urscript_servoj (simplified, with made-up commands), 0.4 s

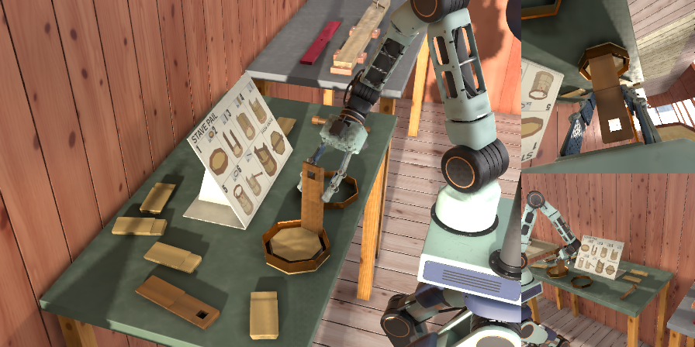R joints 29 19 -5 133 -122 -66 28, 377 25 963, 22 76 -61, -96 26 -2, 57. Torso joints 321. Base. Camera 25 1205 1856, 32 -76 -57, -93 -37 -3
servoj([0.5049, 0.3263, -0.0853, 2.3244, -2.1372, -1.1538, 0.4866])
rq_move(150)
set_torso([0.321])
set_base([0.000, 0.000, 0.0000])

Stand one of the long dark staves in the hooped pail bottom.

servoj([0.5344, 0.3702, -0.0402, 2.3310, -2.1214, -1.1060, 0.4554])
rq_move(168)
